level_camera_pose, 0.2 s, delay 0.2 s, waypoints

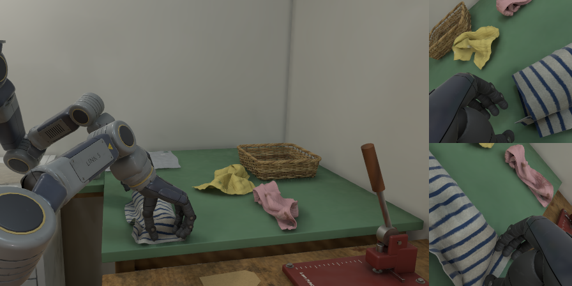R -96 367 793, 0 100 0, 84 0 53, 36, tips 15 21 124, 21 72 126, 4 72 126, -12 73 122, -27 75 109. L -202 345 1029, 1 100 -1, -93 1 -38, 30, tips 14 -24 123, 22 -70 126, 3 -68 126, -13 -68 122, -28 -70 109. Base. Camera 385, 0 21 98, 100 -2 0
R476592448500600500584500553036t500500500i500500500m500500500r500500500l500500500 L449586507501600499407501462030t500500500i500500500m500500500r500500500l500500500 B500500500

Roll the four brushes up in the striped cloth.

R476592448500600500584500554036 L448586505500600500409500459029i498502499l500499500
